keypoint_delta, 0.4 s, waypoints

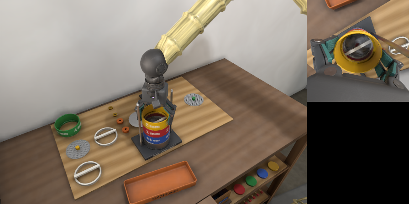R -7 600 607, 0 100 -1, -97 0 24, 102. Base. Camera 748, -2 65 76, 100 3 0

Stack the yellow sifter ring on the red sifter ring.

R500501499511500499492501504 B500500500
